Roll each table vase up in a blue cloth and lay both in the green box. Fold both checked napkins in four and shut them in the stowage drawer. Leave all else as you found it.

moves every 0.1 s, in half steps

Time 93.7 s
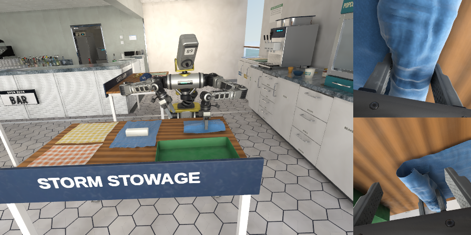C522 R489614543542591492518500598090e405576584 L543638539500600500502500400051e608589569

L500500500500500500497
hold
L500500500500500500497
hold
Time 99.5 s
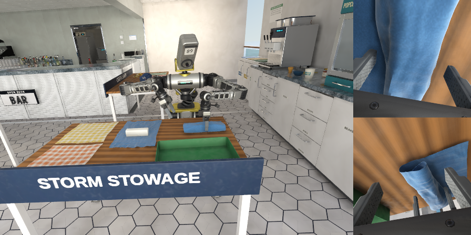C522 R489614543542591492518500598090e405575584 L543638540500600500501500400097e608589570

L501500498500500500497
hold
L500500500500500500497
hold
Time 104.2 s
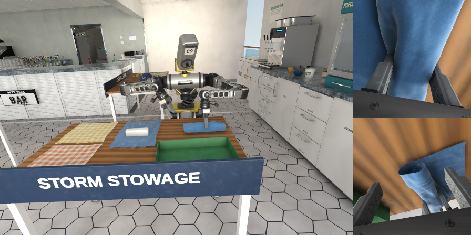C522 R489614543542591492518500598090e405575584 L543637540500598480501480402048e611589572

L499494495472500500497
L499494495472500500500
L500496496472500500500
L500496496472498500500
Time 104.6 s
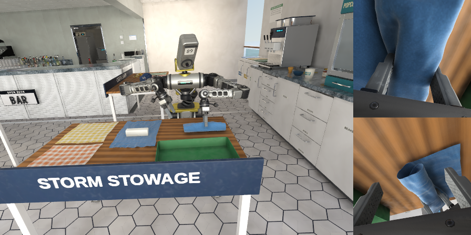C522 R489614543542591492518500598090e405575584 L543636538500592460501460408048e614590573

L500496496472498500500
L500496496471500499500e505498503
L500496496471500499500
L500496496472500500500
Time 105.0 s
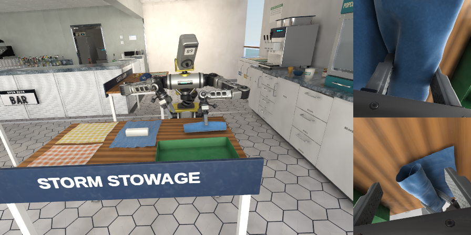C522 R489614543542591492518500598090e405576584 L543636537501580441502441420048e615590574

L500498496472500500500
L500496496472500500500
L500498496472500500500
L500498496471500499500
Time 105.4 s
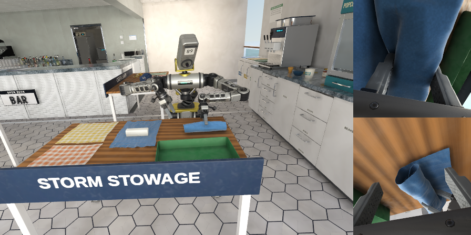C522 R489614543542591492518500598090e405575584 L543636536501566425501425434048e615594575

L499498495471500499500
L498498496479500499510
L500498500491500499500
hold
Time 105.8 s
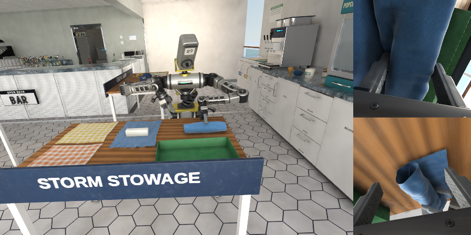C522 R489614543542591492518500598090e405575584 L543635536502556417501417444058e614597576

hold
hold
hold
L500498507500500500508
L499494521503500499500
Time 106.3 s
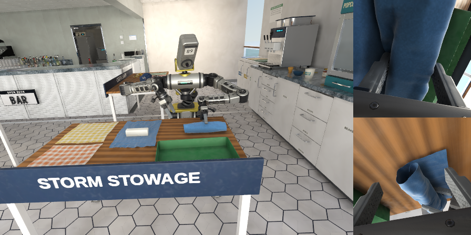C522 R489614543542591492518500598090e405576584 L543635537502556417501417444059e614597576

L498490531509500501523
L498486534516500500500
L501488526523500500513
L500490516528500500500
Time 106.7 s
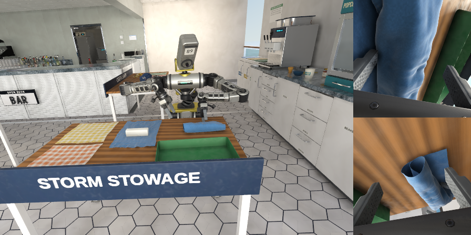C522 R489614543542591492518500598090e405576584 L543633543501565424501424435096e614596575

L500496507532500501505
L501500498534500502500
L499504495534500502500
L500506493534500502500e499480495
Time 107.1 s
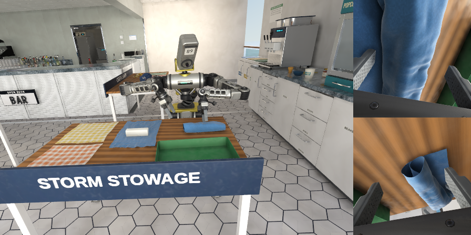C522 R489614543542591492518500598090e405576584 L543632544501582443502443418101e615592575

L500508493532500501500
L501508494532500501500
L500510496532500501500
L500512496532500501500
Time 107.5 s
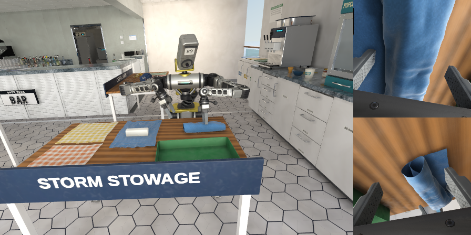C522 R489614543542591492518500598090e405576584 L543634542501594465502465406101e614590573

L499512497532500501500
L499512497529500501500
L499514497529500501497
L501514498532500501497
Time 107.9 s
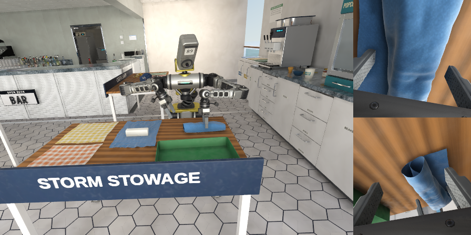C522 R489614543542591492518500598090e405576584 L543637541500599489502489401097e611590571

L500510500525500501500
hold
hold
hold
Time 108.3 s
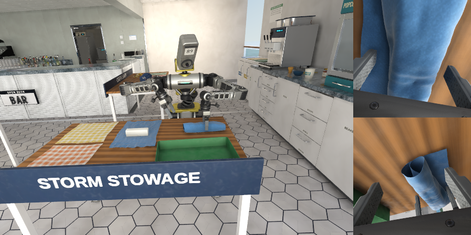C522 R489614543542591492518500598090e405576584 L543638542500600500502500400098e609591570

hold
hold
L500500500500500500497
L500500500500500500497
L500500500500500500497
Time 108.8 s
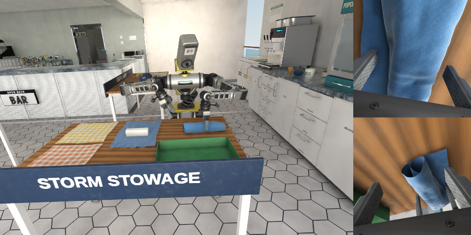C522 R489614543542591492518500598090e405576584 L543638541500600500502500400095e609591570

hold
L500500500500500500497
hold
L500500500500500500497
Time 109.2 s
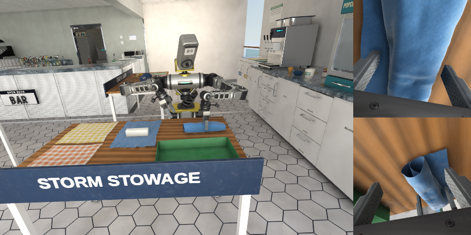C522 R489614543542591492518500598090e405576584 L543638541500600500502500400089e609591570

hold
L500500500500500500497
hold
L500500500500500500497
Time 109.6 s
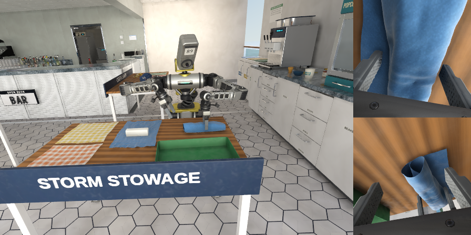C522 R489614543542591492518500598090e405576584 L543638541500600500502500400083e609591570

hold
L500500500500500500497
hold
L500500500500500500497
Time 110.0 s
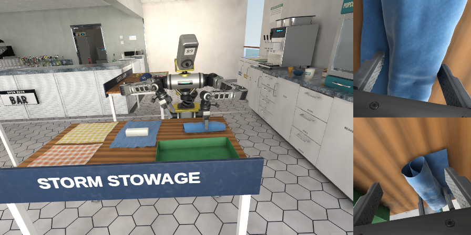C522 R489614543542591492518500598090e405576584 L543638541500600500502500400077e609591570

hold
L500500500500500500497
hold
L500500500500500500497
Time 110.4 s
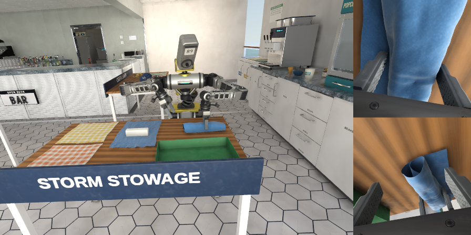C522 R489614543542591492518500598090e405576584 L543638541500600500502500400071e609591570

hold
L500500500500500500497
hold
L500500500500500500497
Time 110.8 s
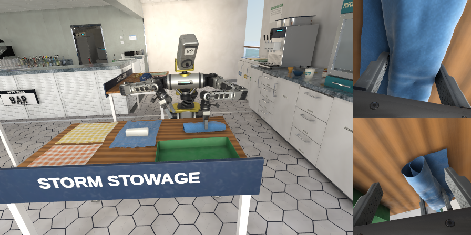C522 R489614543542591492518500598090e405576584 L543638541500600500502500400065e609591570

hold
L500500500500500500497
hold
L500500500500500500497
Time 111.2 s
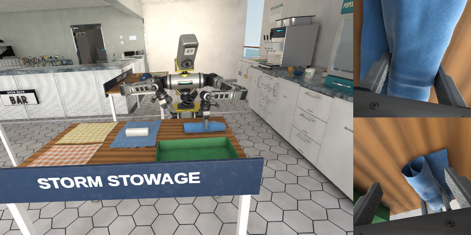C522 R489614543542591492518500598090e405576584 L543638541500600500502500400059e609591570

hold
L500500500500500500497
hold
L500500500500500500497
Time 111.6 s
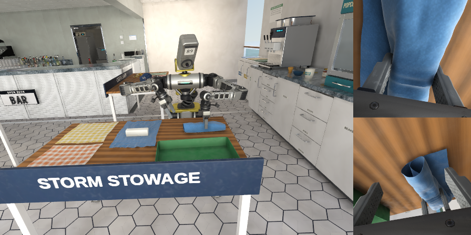C522 R489614543542591492518500598090e405576584 L543638541500600500502500400053e609591570

hold
L500500500500500500497
hold
L500500500500500500497
hold
L500500500500500500497
L500500500500500500497
L500500500500500500497
L500500500500500500497
L500500500500500500497
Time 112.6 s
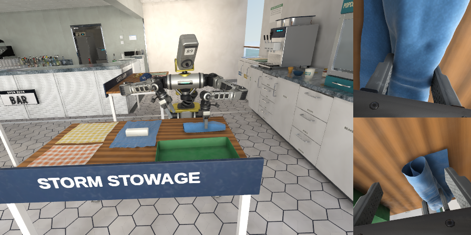C522 R489614543542591492518500598090e405576584 L543638542500600500502500400048e609591570

L499500497494500499497
L501498494482500499497
L501494491475502499497
L501494491472502500497
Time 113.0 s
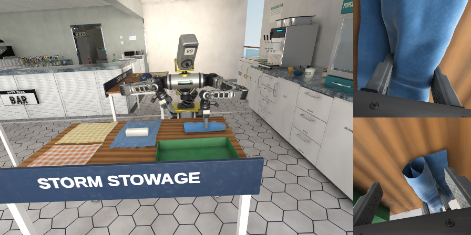C522 R489614543542591492518500598090e405576584 L543638540500599489501489401048e610590571

L501494494471500501497
L500494496472500500497
L500494496471500499497
L500496496471500499497
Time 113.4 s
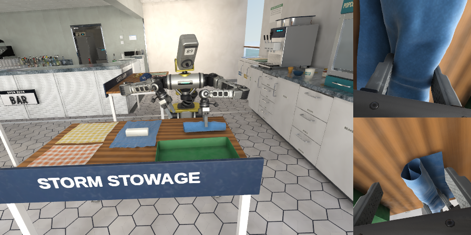C522 R489614543542591492518500598090e405576584 L543637539500594467501467406048e613591573

L499496497472500500497
L499496497472500500500
L500496496472500500497
L500496496472502500497
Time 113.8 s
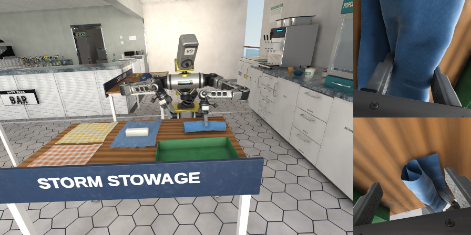C522 R489614543542591492518500598090e405576584 L543636538501585447501447415048e615592575

L500496496472502500497e506504506
L500496496472500500497
L500498496472500500497
L499500497472500500497
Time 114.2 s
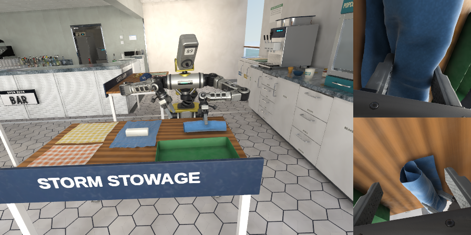C522 R489614543542591492518500598090e405576584 L543636537500572431500431428048e615594576

L499498497471500499500
L500498496471500499497
L499498497478500501510
L498498499490500501500
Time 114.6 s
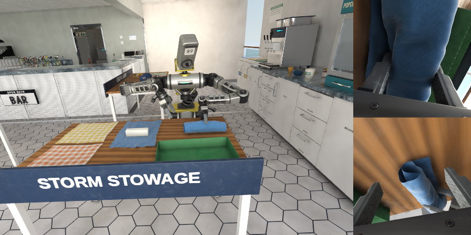C522 R489614543542591492518500598090e405576584 L543635537500557418500418443058e615598577

L500500500
hold
hold
hold
L500498507500500500508
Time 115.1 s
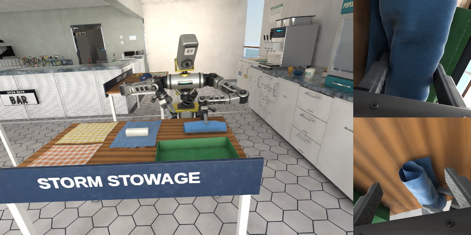C522 R489614543542591492518500598090e405576584 L543635537500556417500417444059e615599577

L500494519503500499500
L500490528510500499516
L499486529516500500500
L498490527523500500512
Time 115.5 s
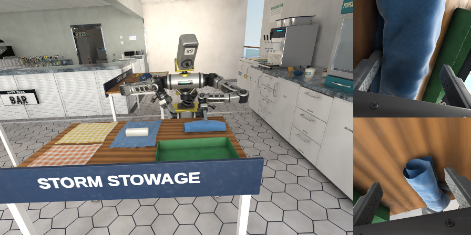C522 R489614543542591492518500598090e405576584 L543633542500561421500421439083e615598577

L501490517528500500500e501476494
L500494507532502501506e503470495
L500500500533500499500
L500504496533500499500
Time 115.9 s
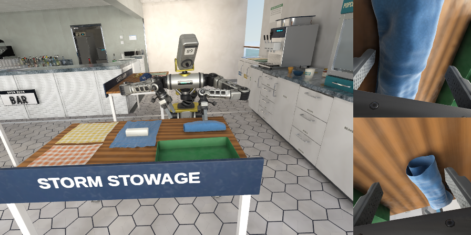C522 R489614543542591492518500598090e405575584 L543632544501580440499440420101e615593575

L500506493534500502500
L501508491534500502500
L500508493532500501500
L500510496532500501500
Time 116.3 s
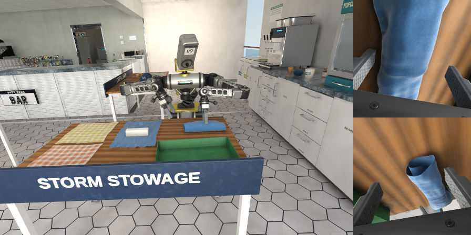C522 R489614543542591492518500598090e405575584 L543634542500593462500462407101e614591574

L499512497532500501500
L499512497531500500500
L500512496531500500500
L499512497531500500497
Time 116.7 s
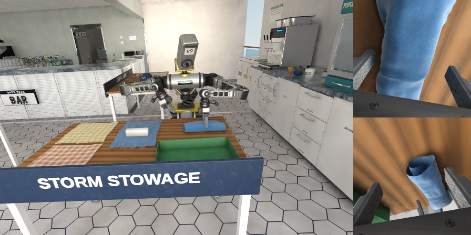C522 R489614543542591492518500598090e405575584 L543637542500599486500486401101e612591572

L500514500532500501500
L500512500525500501497
hold
L500500500500500500497
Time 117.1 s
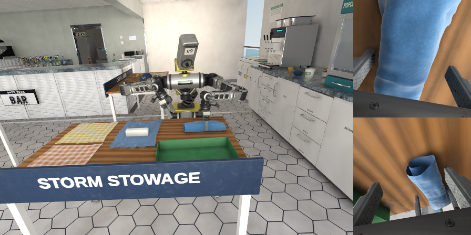C522 R489614543542591492518500598090e405575584 L543638542500600500500500400098e609592571

L500500500500500500497
hold
L500500500
hold
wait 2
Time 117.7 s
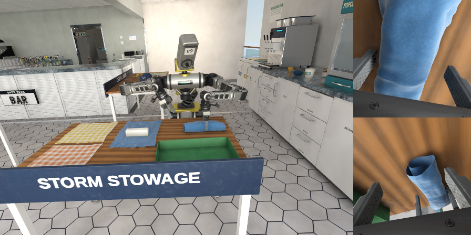C522 R489614543542591492518500598090e405575584 L543638542500600501500501400098e609592571

R492500490502514501496 L501472503
R484500481503528502492 L501442503
R481498477502532504500 L501430503498500499500
R479498476502532504496 L498438503498498499497e498456492
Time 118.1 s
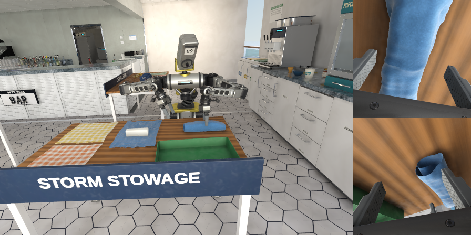C522 R486614540539591487534498594082e404575585 L543628542500600500500500400098e609587570

R479498476503534502500 L491460495499486502500e493466491
R481498477503534502496 L484480484498472503497e491486492
R481500477502532504500 L482490480497466505500
R481498477502532504496 L482492480495466504497
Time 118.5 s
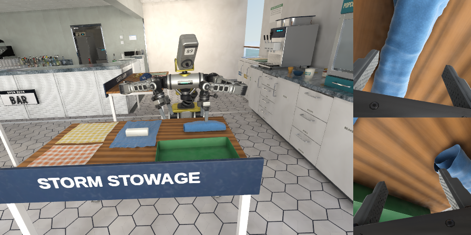C522 R482614535532593481557497582074e404574585 L540622540498600498517498402092e607583568

R480498479503532502500 L481492481495468504500
R480498479505532503496e505488496 L479492480495468504497
R480498479504532505500e505484496 L482492480495466504500
R480498479502532504496 L482492480495466504497
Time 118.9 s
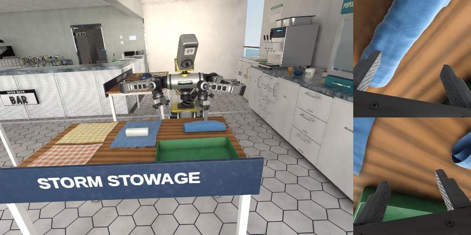C522 R478613530526594477574497567066e405571584 L536620536496600494539496408086e603582566

R480500479503534502500 L482492480495466504500
R480500479503534502496 L482492480494466506497
R480498479502532504500 L482492480494468506500
R480496479502532504495 L482492480495468504497
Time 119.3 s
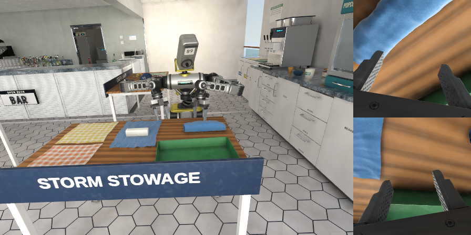C522 R473613525516595473590497544058e406570583 L532619531494599489564495423080e600582564

R480498479503532502500 L482490480495466504500
R480498479503532502496 L482490480495466504497
R479498480502532504500 L482492480495468504500
R479498480502532504496 L484492481495468504497
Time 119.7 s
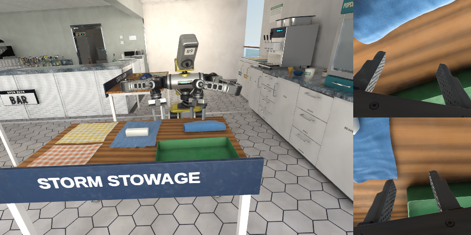C522 R468612521507596473598498520049e408569581 L528617526495599484582495442074e595581562

R479500480505532503500 L484492481495468504500
R481498481503530502500 L483492478497466505497
R488498488501518503500 L482492480496466507500e481486493
R498500496e504490498 L484490481494468506497e479490492
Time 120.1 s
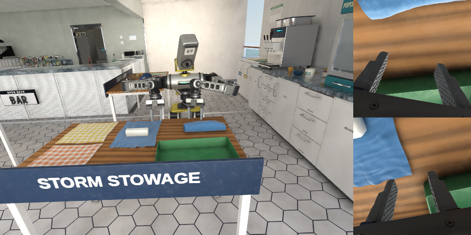C522 R464612517500597474600500499045e411568579 L524615522496598480594497466068e590579561

R502500501500502500500 L484490481495468504500e478492494
L484494481495466504497e472496492
L483492478495466504500e475496495
L482492483495470504497
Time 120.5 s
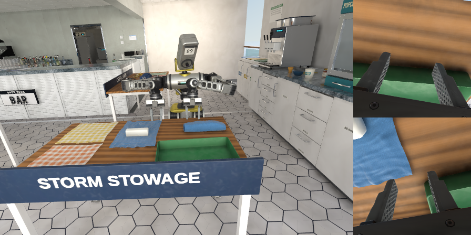C522 R464612517500597474600500498045e411567579 L520613518499597476600499491062e585578559

L490494489496482502500
L498498496499494502497
R500500500 L500500500500500500500
L500500500500500500497
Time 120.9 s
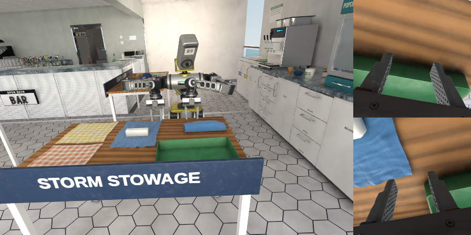C522 R464612517500597474600500499045e411567579 L519612516499597474600500499056e583578559

L500500500
L502500501500500500497 B499500502
B495500508
L500500500500502500497 B487500518
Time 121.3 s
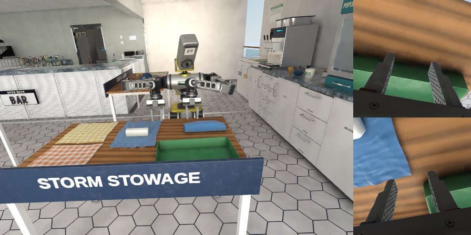C522 R465612517500597474600500500045e412567579 L520612517500597474600500500050e584578560

B479499529
R502498501 L502498504500500500500 B472499540
R502500501500498500500 B467499549
L502500501 B461498557
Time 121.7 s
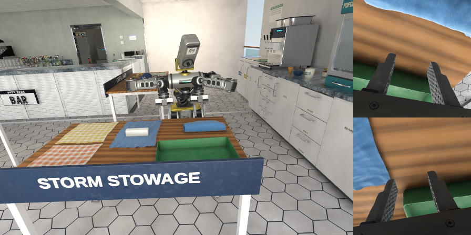C522 R481612524503597475599500512045e420567579 L535612530503597475599500511047e593578581

R502498501 B456497563
B452497569
L502500501 B450497573
B448496576
